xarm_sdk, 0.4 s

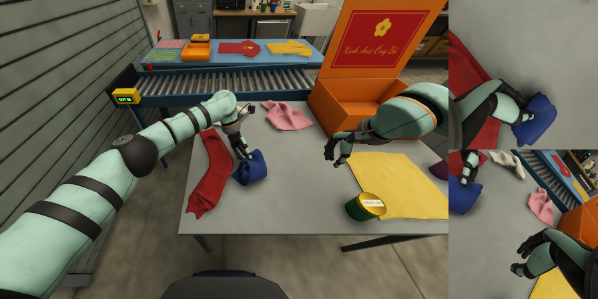R 467 -316 119, -31 0 -95, 95 0 -31, 20, tips 13 23 105, 18 56 105, 4 56 105. L 530 -87 43, -72 -56 -40, -32 -24 92, 2, tips 13 -28 105, 18 -43 106, 2 -43 105. Base. Head 0 36. Camera 212 -2 475, 64 0 -77, 0 -100 0
right.set_servo_cartesian([467.1, -316.3, 119.2, -161.9, -0.1, 89.9])
right.set_gripper_position(214)
right.move_thumb(12.8, 22.9, 104.6)
right.move_index(17.9, 55.8, 105.3)
right.move_middle(3.7, 55.7, 105.4)
left.set_servo_cartesian([529.8, -86.9, 42.8, 113.4, -0.2, -52.2])
left.set_gripper_position(25)
left.move_thumb(12.9, -27.9, 105.3)
left.move_index(18.4, -42.7, 105.6)
left.move_middle(1.7, -42.9, 105.5)
base.move(0.0, 0.0, 0.0)
head.move(0.1, 35.6)

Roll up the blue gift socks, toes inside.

right.set_servo_cartesian([467.0, -316.3, 119.2, -161.9, -0.1, 89.9])
right.set_gripper_position(213)
right.move_thumb(12.9, 22.1, 104.6)
right.move_index(17.9, 56.2, 105.6)
right.move_middle(3.7, 55.6, 105.4)
left.set_servo_cartesian([529.0, -87.0, 46.4, 116.3, -0.1, -52.3])
left.set_gripper_position(247)
left.move_thumb(12.9, -22.0, 104.3)
left.move_index(17.1, -57.7, 105.3)
left.move_middle(3.6, -57.2, 105.3)
